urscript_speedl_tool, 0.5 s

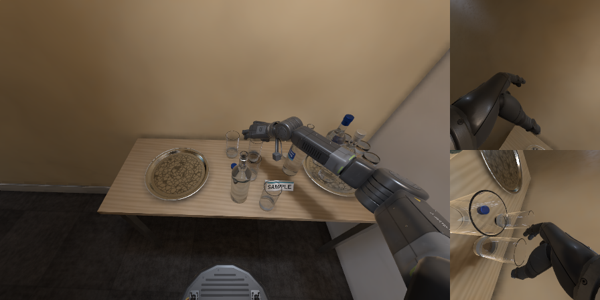R 148 545 573, 16 81 57, -96 0 27, 83, tips 15 -2 124, 24 96 125, 6 95 125, -10 41 66, -22 39 60. L -524 260 186, 53 18 83, 73 41 -55, 96, tips 15 12 123, 24 -105 124, 6 -106 125, -10 -40 66, -21 -39 60. Base. Head 0 47. Camera 699, 0 74 67, 100 0 0

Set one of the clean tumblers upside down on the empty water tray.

speedl(in_tool([0.029, -0.001, 0.042, 0.00, 0.00, 0.00]), a=5) # right
rq_move(50) # right
set_thumb([0.000, 0.002, 0.000]) # right
set_index([0.000, 0.000, 0.000]) # right
set_middle([0.000, 0.000, 0.000]) # right
set_ring([0.000, 0.000, 0.000]) # right
set_little([0.000, 0.000, 0.000]) # right
speedl(in_tool([0.000, 0.000, 0.000, 0.00, 0.00, 0.00]), a=5) # left
rq_move(0) # left
set_thumb([0.000, 0.000, 0.000]) # left
set_index([0.000, 0.000, 0.000]) # left
set_middle([0.000, 0.000, 0.000]) # left
set_ring([0.000, 0.000, 0.000]) # left
set_little([0.000, 0.000, 0.000]) # left
set_base([0.000, 0.000, 0.000])
set_head([0.00, 0.00])
